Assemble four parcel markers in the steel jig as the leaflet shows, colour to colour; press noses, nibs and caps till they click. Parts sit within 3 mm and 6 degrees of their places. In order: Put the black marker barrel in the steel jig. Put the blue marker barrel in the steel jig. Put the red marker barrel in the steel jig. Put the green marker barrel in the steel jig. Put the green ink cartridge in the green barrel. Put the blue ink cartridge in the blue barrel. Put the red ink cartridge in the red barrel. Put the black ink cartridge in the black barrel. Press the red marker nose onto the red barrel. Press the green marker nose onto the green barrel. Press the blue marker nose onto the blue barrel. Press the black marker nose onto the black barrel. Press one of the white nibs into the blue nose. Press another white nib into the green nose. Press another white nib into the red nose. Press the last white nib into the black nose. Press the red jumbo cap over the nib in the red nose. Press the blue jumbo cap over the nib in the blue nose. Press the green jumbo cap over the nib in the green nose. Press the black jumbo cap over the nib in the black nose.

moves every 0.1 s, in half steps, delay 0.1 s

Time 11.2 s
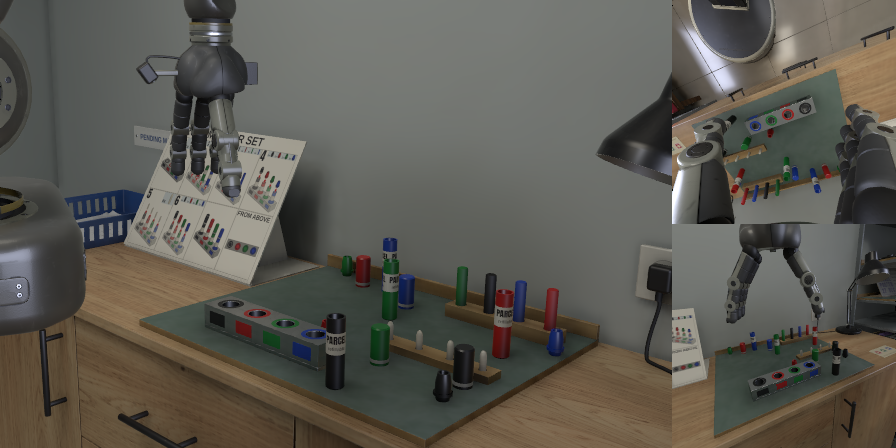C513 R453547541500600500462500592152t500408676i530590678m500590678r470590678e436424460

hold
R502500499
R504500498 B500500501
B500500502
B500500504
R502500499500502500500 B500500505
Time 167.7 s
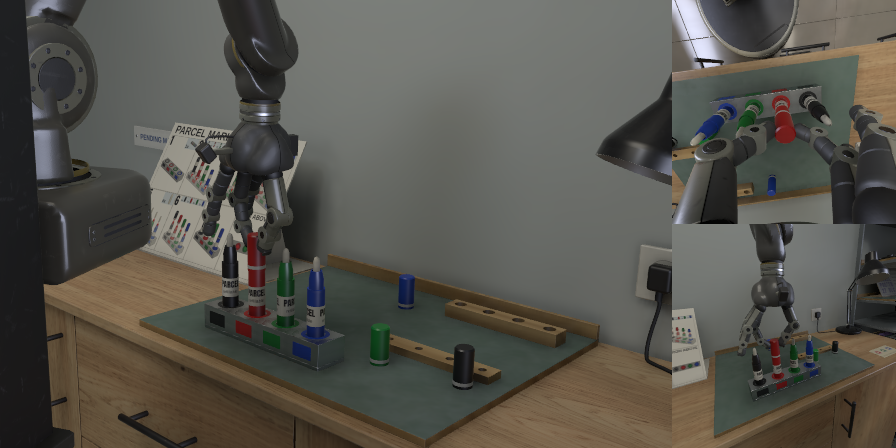C513 R467574552497600505441494580022t500477674i530594677m500523677r470594676e441424500

R499486498t500497500m500502500
R502472499t500491500i500509496m500508500r500509496
R510458506t500489501i500517491m500510500r500519490
R523458515t500492502i500523486m500507501
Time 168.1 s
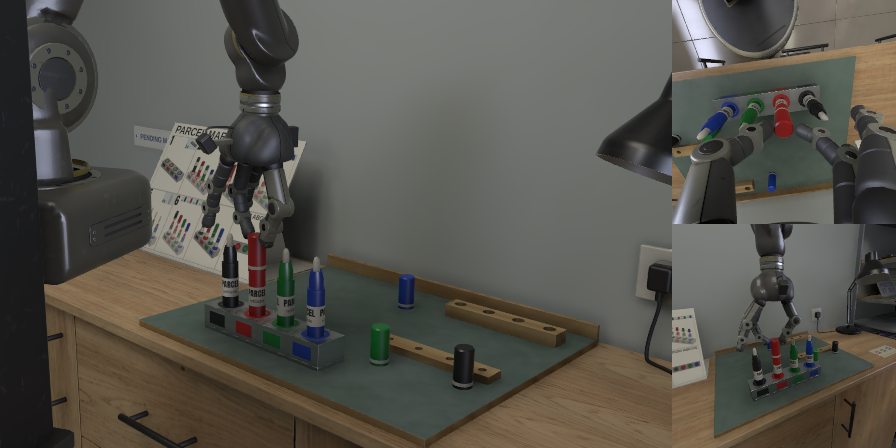C513 R468570552497600505441495580032t500472674i530598675m500527677r470598674e439423498

R545484531i500519487r500519488
R566512543t500498501i500512491m500501501r500513491
R576528549i500508493r500511492
R577532551i500505495e548544552
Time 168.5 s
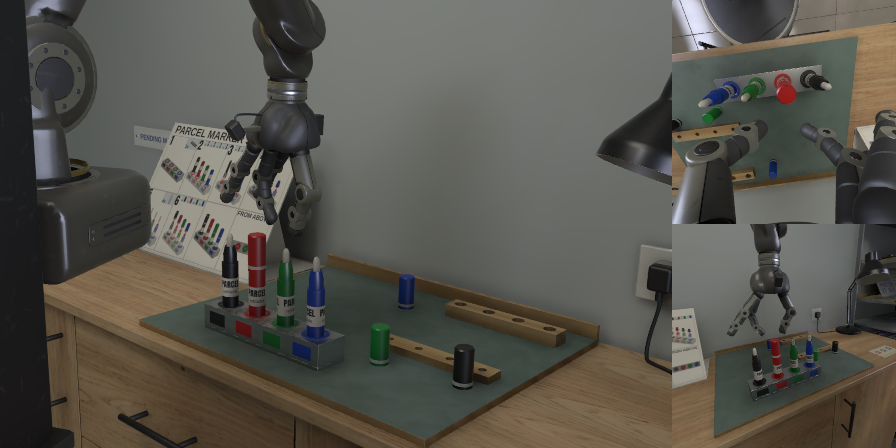C513 R479568560497600504441495580044t500465676i530620661m500533678r470620661e443424500

R578532548e547546550
R577532551502500499500i500502498r500502498
R580532552r500503497
R579532550
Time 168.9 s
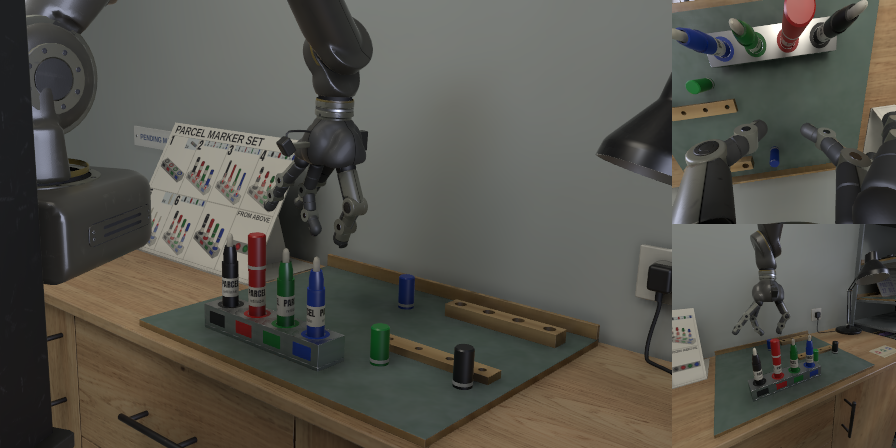C513 R496575571496600504441494580045t500465676i530624657m500533678r470622659e455435511

R579532550i500501500
R580532552
R580532552502500499500
R576534549
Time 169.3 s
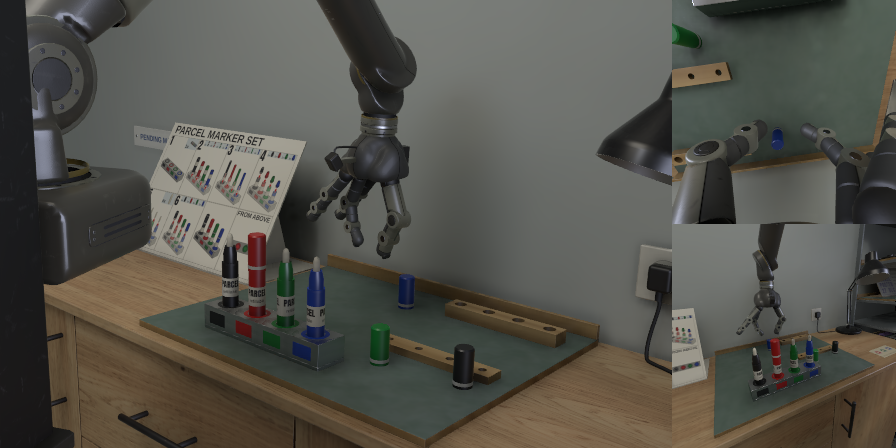C513 R514582582496600504441494580045t500465676i530625656m500533678r470622659e466449520

R566538543
R554540536
R531534522
R513524509
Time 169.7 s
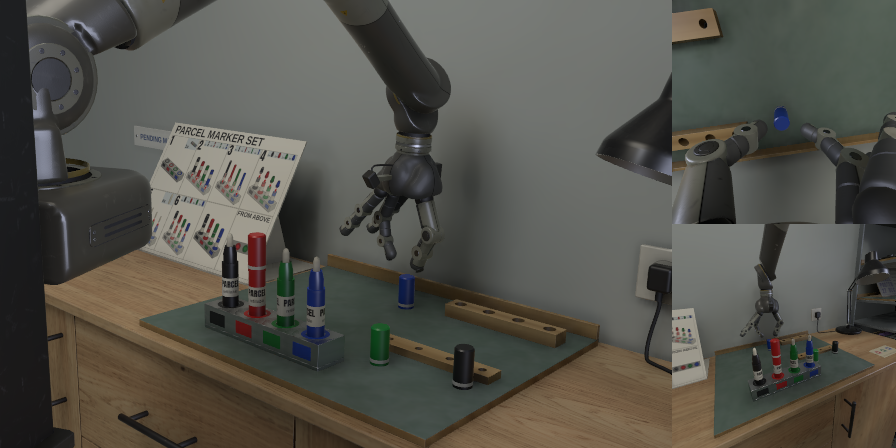C513 R528592591496600504441494580045t500465676i530625657m500533678r470622659e476468527

R504512503
hold
R498502501
hold
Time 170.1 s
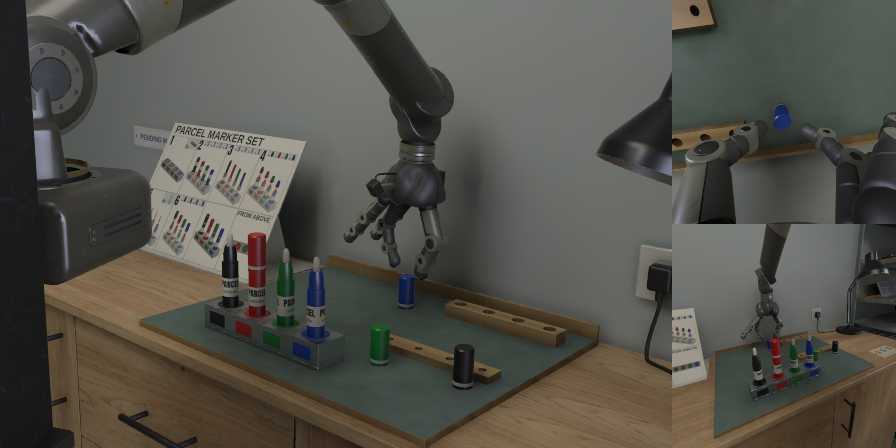C513 R529593592496600505441494580045t500465676i530625657m500533678r470622659e476469528

hold
hold
hold
R500518500t500505500m500495500r500503498
R500534500
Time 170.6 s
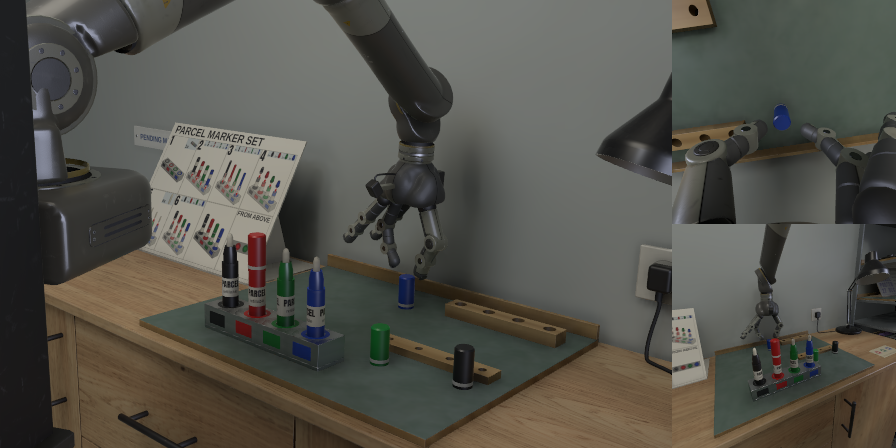C513 R528595592497600505441494580044t500466676i530625657m500532678r470623659e477470528

R500536500t500505500m500495500
R500526500t500505500m500495500
R499514498t500505500m500495500
Rt500505500m500495500
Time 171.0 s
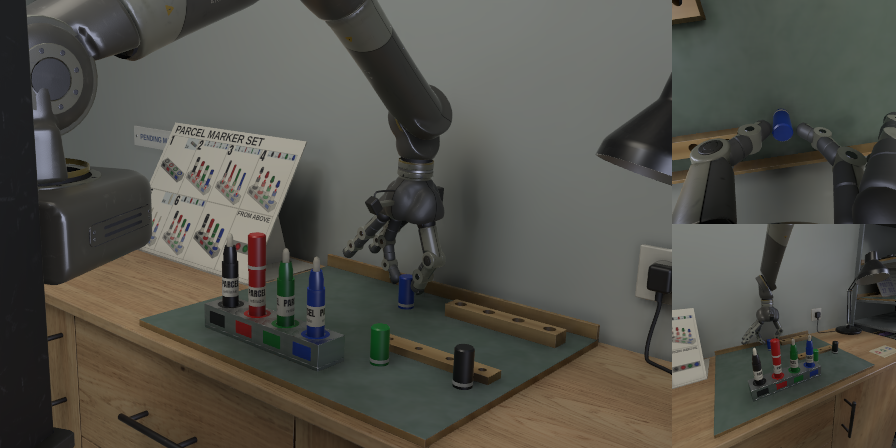C513 R528601592496600505441494580033t500471676i530625657m500527678r470624657e478473529

R500500500t500505500m500495500
Rt500505500m500495500
Rt500501500m500498500
Rt500514495i500498502m500477491r500497503
